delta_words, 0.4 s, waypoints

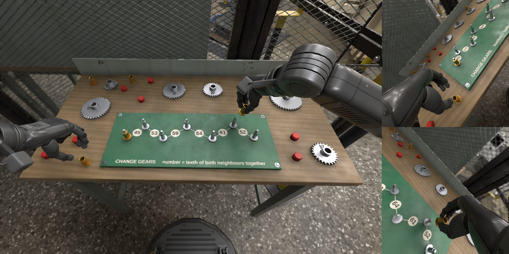R 164 385 356, 0 100 0, -23 0 97, 10, tips 16 33 124, 24 58 125, 6 58 125, -10 42 56, -22 42 51. L -314 418 225, 0 100 0, -38 0 -92, 26, tips 15 -26 124, 24 -67 125, 6 -67 126, -10 -40 66, -22 -39 59. Base. Head 0 50. Camera 482, 0 81 59, 100 0 0

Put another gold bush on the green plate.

R left 20 down 16 near 3 ccw 1 close 10t500513496i499495498m500494497r500501499l501500500 L left 6 down 25 near 5 cw 2 open 1t500500500i500500500m500500500r500500500l501500500 B500500500
